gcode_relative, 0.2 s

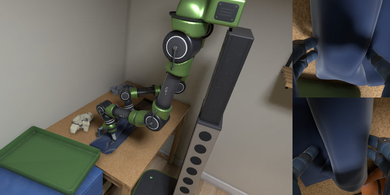R 411 -42 32, 25 -4 -97, 96 -13 26, 75, tips 0 -46 145, 12 46 146, -12 46 146. L 440 157 34, 25 -3 -97, -96 13 -25, 75, tips 0 46 146, 12 -46 147, -12 -46 147. Base. Camera -36 956 939, 25 -81 -52, -92 -37 13

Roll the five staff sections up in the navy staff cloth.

T1 G91 G1 X-3.7 Y0.6 Z1.2 A0.0 B-0.8 C0.0 S74.7
T2 G91 G1 X-3.7 Y0.5 Z1.3 A0.1 B-0.8 C0.0 S75.4
